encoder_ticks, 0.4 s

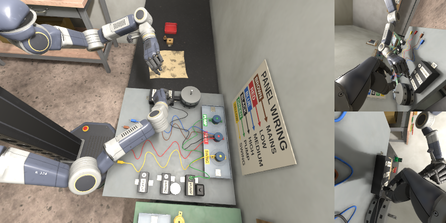R joints -3 56 -52 48 92 -54 -128, 585 174 62, 58 52 -62, -67 75 0, 0, tips 16 37 124, 16 58 126, 7 45 63, -11 43 56, -22 42 51. L joints 62 54 -52 79 104 -86 -100, 530 260 172, 53 -34 -77, 14 94 -31, 10, tips 15 -29 124, 15 -65 126, 7 -44 74, -10 -41 66, -21 -39 59. Torso joints 483. Base. Camera 577 -251 752, 0 46 -89, 100 5 3
2013,2688,1454,2599,3099,1439,587,0,16,37,124,16,58,126,7,45,63,-11,43,56,-22,42,51,2753,2664,1460,2952,3227,1073,913,10,15,-29,124,15,-65,126,7,-44,74,-10,-41,66,-21,-39,59,483,0,0,2048

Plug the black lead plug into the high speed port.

1998,2683,1467,2551,3113,1436,545,0,20,69,108,23,25,108,7,45,63,-11,43,56,-21,41,51,2748,2668,1460,2944,3228,1074,912,11,15,-29,124,15,-65,126,7,-44,74,-10,-41,65,-22,-40,59,482,0,0,2048
